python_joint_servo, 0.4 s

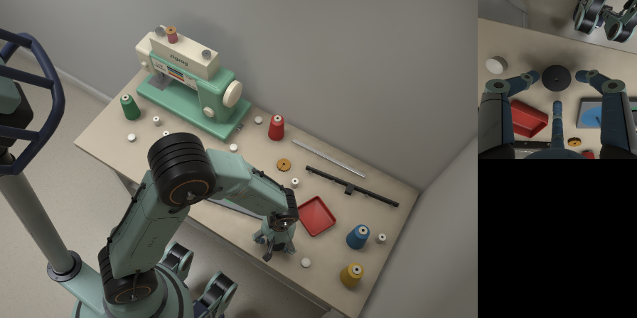R joints 36 16 127 14 28 -120, 280 -219 32, 0 0 -100, 29 96 0, 66, tips 0 -41 146, 35 21 147, -35 21 147. Torso joints 143. Base. Camera -53 -358 1230, 36 28 -89, 56 -83 -3
arm.servo_j([0.622, 0.272, 2.225, 0.242, 0.495, -2.098])
arm.gripper.move(0.066)
arm.move_thumb(0.000, -0.041, 0.146)
arm.move_index(0.035, 0.021, 0.147)
arm.move_middle(-0.035, 0.021, 0.147)
torso.move(0.143)
base.move(0.000, 0.000, 0.000)

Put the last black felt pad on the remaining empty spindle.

arm.servo_j([0.624, 0.310, 2.227, 0.261, 0.458, -2.121])
arm.move_index(0.036, 0.021, 0.147)
arm.move_middle(-0.035, 0.020, 0.146)
